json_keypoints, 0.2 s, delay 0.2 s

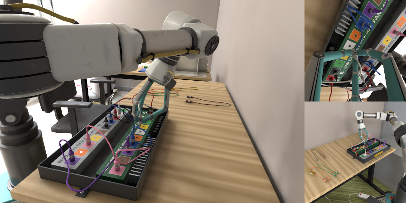R 401 -405 85, -28 26 -92, -69 61 38, 8, tips 0 -12 198, 7 5 199, -9 5 199. Base. Camera 187 -887 346, 44 82 -36, 89 -46 2
{"arm": {"points": [434.4, -436.1, 196.2, 410.3, -413.6, 79.9, 391.0, -396.7, 90.5], "thumb": [0.0, -12.1, 198.3], "index": [7.2, 4.8, 199.0], "middle": [-8.5, 5.4, 198.6]}, "base": [0.0, 0.0, 0.000]}

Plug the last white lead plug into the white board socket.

{"arm": {"points": [434.7, -436.4, 188.6, 411.5, -415.1, 71.8, 390.2, -396.4, 83.5], "thumb": [0.0, 3.6, 192.2], "index": [-13.8, -7.7, 188.6], "middle": [12.7, -7.6, 189.1]}, "base": [0.1, 0.0, 0.000]}
